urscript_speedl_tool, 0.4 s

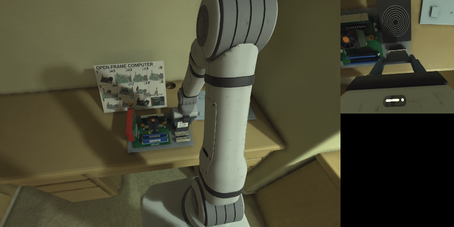R 66 641 470, -1 99 14, 99 -1 13, 69. Camera 778, 0 77 64, 100 0 0

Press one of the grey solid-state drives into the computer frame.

speedl(in_tool([-0.006, -0.003, 0.020, 0.00, 0.00, 0.00]), a=5)
rq_move(117)
